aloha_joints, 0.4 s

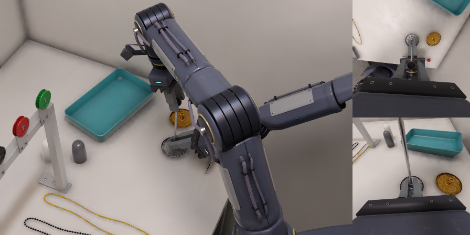R joints -39 59 14 88 46 -5 105, 441 318 24, 33 75 -57, 91 -41 0, 10. L joints -10 19 -26 71 0 97 -136, 442 320 182, -14 -22 -96, 85 -53 0, 30. Torso joints 361. Camera -431 544 1137, 64 -17 -75, -20 -98 4
[-0.176, 0.335, -0.457, 1.246, -0.008, 1.694, -2.370, 0.28, -0.678, 1.036, 0.248, 1.537, 0.798, -0.085, 1.840, 0.09, 0.361]

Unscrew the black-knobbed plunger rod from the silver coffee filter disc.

[-0.175, 0.338, -0.457, 1.243, -0.007, 1.697, -2.371, 0.03, -0.677, 1.039, 0.248, 1.536, 0.798, -0.085, 1.840, 0.00, 0.361]
